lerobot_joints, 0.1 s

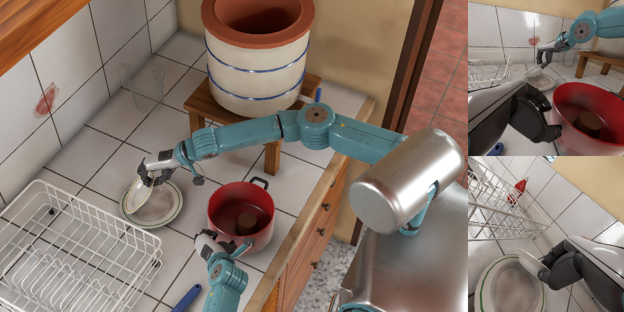R joints 92 10 -95 49 66 -32 29, 730 -37 985, 25 11 -96, 88 39 28, 0, tips 16 42 122, 21 55 124, 5 57 124. L joints 71 45 -83 121 31 -45 106, 476 27 971, 0 -70 -72, -100 1 0, 45, tips 15 -17 125, 21 -76 125, 4 -79 126. Torso joints 314. Camera 47 723 2270, 32 -56 -76, -88 -48 -1
{"right_j1.pos": 91.6, "right_j2.pos": 10.2, "right_j3.pos": -95.1, "right_j4.pos": 49.3, "right_j5.pos": 66.4, "right_j6.pos": -32.0, "right_j7.pos": 29.4, "right_grip.pos": 0, "right_thumb_x.pos": 15.6, "right_thumb_y.pos": 41.8, "right_thumb_z.pos": 121.6, "right_index_x.pos": 21.5, "right_index_y.pos": 55.2, "right_index_z.pos": 124.0, "right_middle_x.pos": 5.0, "right_middle_y.pos": 57.5, "right_middle_z.pos": 124.2, "left_j1.pos": 70.6, "left_j2.pos": 45.4, "left_j3.pos": -82.7, "left_j4.pos": 121.0, "left_j5.pos": 31.2, "left_j6.pos": -45.1, "left_j7.pos": 105.6, "left_grip.pos": 47, "left_thumb_x.pos": 15.2, "left_thumb_y.pos": -16.8, "left_thumb_z.pos": 124.6, "left_index_x.pos": 21.2, "left_index_y.pos": -76.0, "left_index_z.pos": 125.4, "left_middle_x.pos": 3.7, "left_middle_y.pos": -78.5, "left_middle_z.pos": 125.6, "t1.pos": 313.8}

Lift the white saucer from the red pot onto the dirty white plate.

{"right_j1.pos": 90.8, "right_j2.pos": 12.7, "right_j3.pos": -97.1, "right_j4.pos": 53.9, "right_j5.pos": 62.0, "right_j6.pos": -30.8, "right_j7.pos": 35.2, "right_grip.pos": 0, "right_thumb_x.pos": 16.7, "right_thumb_y.pos": 54.8, "right_thumb_z.pos": 116.3, "right_index_x.pos": 20.0, "right_index_y.pos": 40.2, "right_index_z.pos": 117.0, "right_middle_x.pos": 4.0, "right_middle_y.pos": 49.4, "right_middle_z.pos": 120.3, "left_j1.pos": 70.6, "left_j2.pos": 45.3, "left_j3.pos": -82.8, "left_j4.pos": 120.9, "left_j5.pos": 31.3, "left_j6.pos": -45.0, "left_j7.pos": 105.5, "left_grip.pos": 32, "left_thumb_x.pos": 14.4, "left_thumb_y.pos": -31.6, "left_thumb_z.pos": 122.4, "left_index_x.pos": 20.3, "left_index_y.pos": -67.6, "left_index_z.pos": 124.1, "left_middle_x.pos": 4.0, "left_middle_y.pos": -72.8, "left_middle_z.pos": 124.0, "t1.pos": 313.7}
